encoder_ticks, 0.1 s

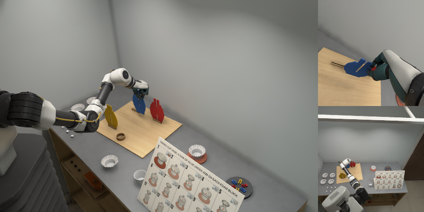R joints 40 16 61 -13 -68 40, 632 -450 166, 6 -5 -100, 71 -70 8, 0, tips 15 41 124, 16 54 125, 6 44 67, -9 40 59, -20 39 54. Torso joints 431. Base. Camera -771 -760 1117, 81 12 -58, 11 -99 -6
2507,2226,2743,1895,1271,2498,0,15,41,124,16,54,125,6,44,67,-9,40,59,-20,39,54,431,0,0,2048

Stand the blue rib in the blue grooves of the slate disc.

2519,2223,2718,1890,1283,2499,0,16,49,121,18,46,123,6,44,66,-10,40,59,-20,39,54,431,-42,9,2010
